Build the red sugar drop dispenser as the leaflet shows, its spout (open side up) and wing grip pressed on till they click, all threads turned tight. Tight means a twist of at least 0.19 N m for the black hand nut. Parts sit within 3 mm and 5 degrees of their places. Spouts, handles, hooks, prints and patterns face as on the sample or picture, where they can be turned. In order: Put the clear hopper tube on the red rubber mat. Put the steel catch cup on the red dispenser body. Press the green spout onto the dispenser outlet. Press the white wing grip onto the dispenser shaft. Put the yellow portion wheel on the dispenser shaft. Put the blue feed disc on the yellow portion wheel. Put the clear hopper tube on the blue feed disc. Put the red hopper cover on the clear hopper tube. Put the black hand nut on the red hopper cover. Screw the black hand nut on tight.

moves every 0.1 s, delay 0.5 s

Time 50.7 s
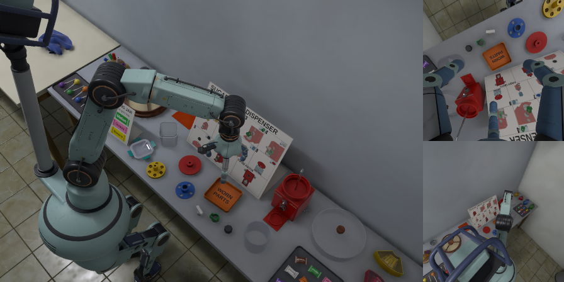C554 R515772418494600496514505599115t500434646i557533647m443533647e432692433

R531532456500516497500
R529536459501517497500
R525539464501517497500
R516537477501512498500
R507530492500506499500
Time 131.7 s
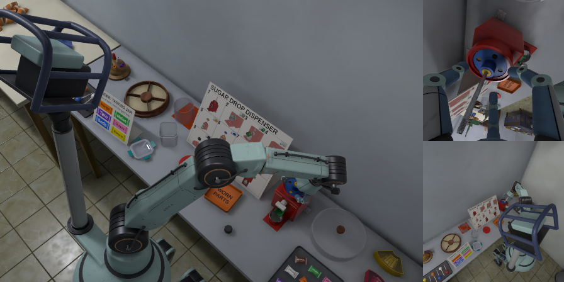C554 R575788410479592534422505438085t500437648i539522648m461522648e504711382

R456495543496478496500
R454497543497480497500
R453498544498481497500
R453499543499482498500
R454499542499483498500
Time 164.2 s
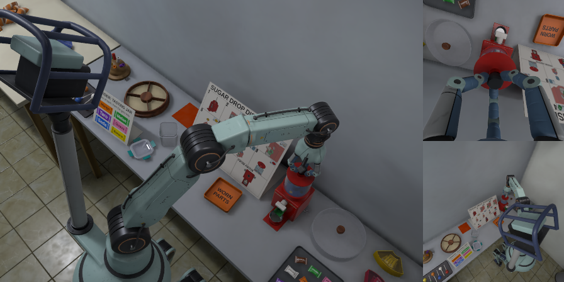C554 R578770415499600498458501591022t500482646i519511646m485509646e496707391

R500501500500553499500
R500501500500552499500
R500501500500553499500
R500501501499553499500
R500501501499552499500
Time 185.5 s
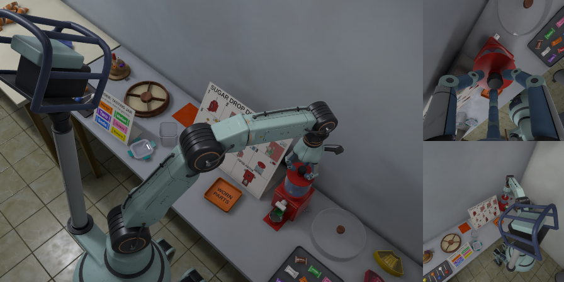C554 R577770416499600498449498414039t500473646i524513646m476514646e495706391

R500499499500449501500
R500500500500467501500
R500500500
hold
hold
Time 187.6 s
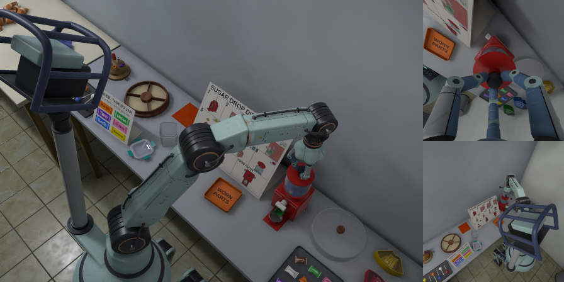C554 R577770415499600498584500446024t500481646i520512646m484510646e495706391

R500499501500537499500
R500499502500545499500t500521488i473487484m525482482
R501499503500547499500t500524486i468488481m525478479
R501499503500548499500t500526484i463490477m526475476
R502499502500546499500t500527483i460490475m527473474
R503499501500535499500t500526484i459491475
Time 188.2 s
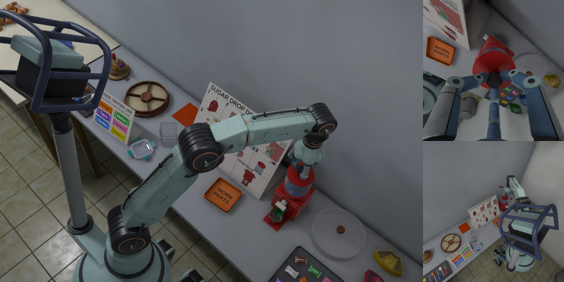C554 R577770415499600498572499430023t500481646i520509645m486511645e495706390

R501500500500495500500i459493475m525472474
hold
Ri458493474m526472474
R500500500
hold
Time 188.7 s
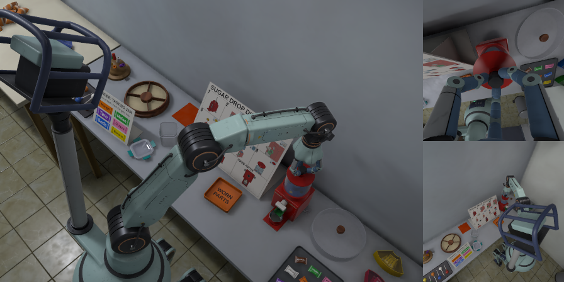C554 R576770416499600498498498400022t500483645i523504645m489513645e494705391

Rt500521488i465491479m525483480
Rt500508496i486496495m510492494
Rt500499500i501500500m500501500
Rt500497500i502502500m498501500
Rt500495500i503503500m496502500
Rt500483501i511511500m483509500
Rt500475501i517515500m477513500
Rt500481501i512511501m482511501
Ri505505500
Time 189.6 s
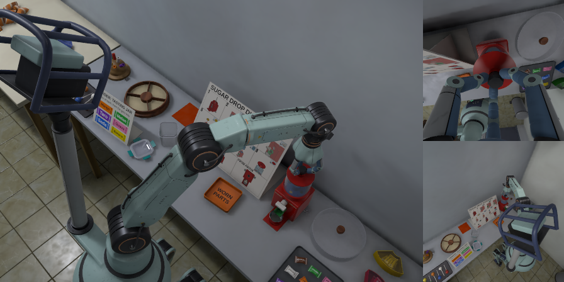C554 R576770416499600498509498400024t500482645i524507646m485509646e494705391

hold
Ri499500500
R500499500
R500497500
R500490500
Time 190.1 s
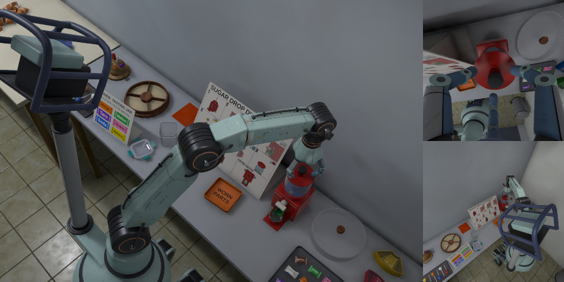C554 R576770415499600498509498400068t500458646i538521646m464521646e494705391

R499481499
R495472495
R490465490
R483466483
R477472476
R477479477
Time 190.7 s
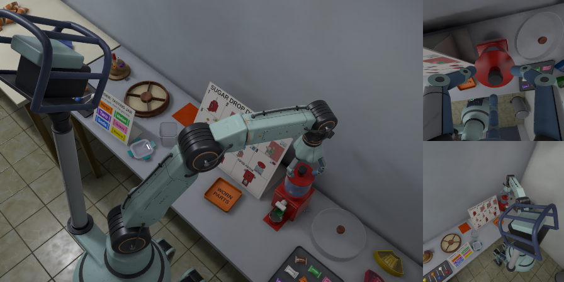C554 R576767415499600498509498400070t500457646i537521646m463522647e494705391

R480483481
R489491489
hold
R500501500
hold
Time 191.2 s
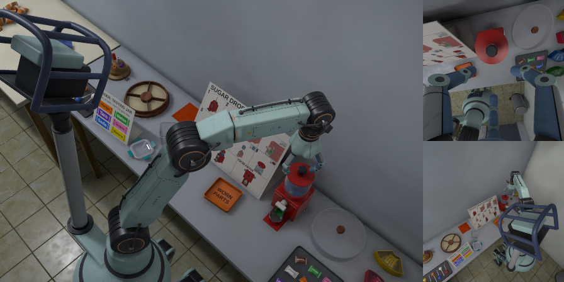C554 R568751407499600498509499400070t500457646i537521646m463522647e487699387

hold
hold
hold
hold
hold
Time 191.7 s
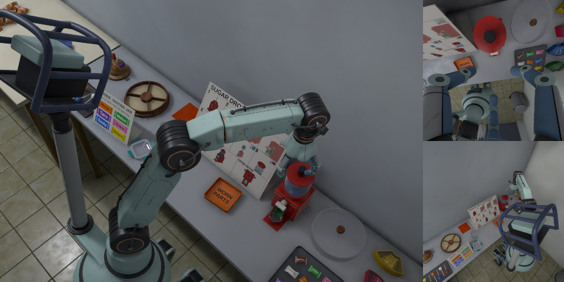C554 R564748403499600498509498400070t500457646i537521646m463522647e481695384

hold
hold
hold
hold
hold
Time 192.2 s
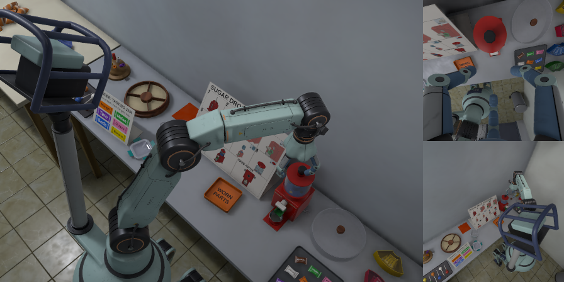C554 R564748403499600498509498400070t500457646i537521646m463522647e481695385

hold
hold
hold
hold
hold
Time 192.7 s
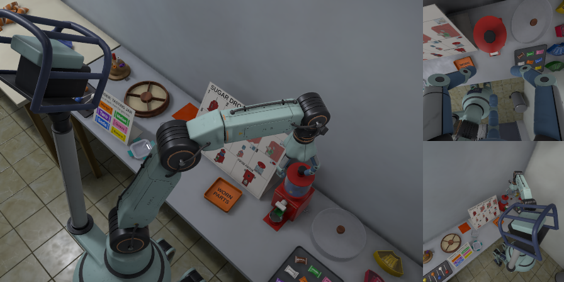C554 R564748403499600498509498400070t500457646i537521646m463522647e481695385

done
